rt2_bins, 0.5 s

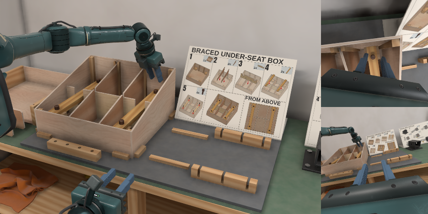R 385 -29 182, 58 82 0, 82 -58 0, 40. L 588 600 177, 31 22 -92, 57 -82 0, 36. Base. Camera 331 -756 723, 18 88 -44, 98 -20 1

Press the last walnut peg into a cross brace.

0 128 128 128 128 128 128 163 104 94 192 128 128 128 170 128 128 128
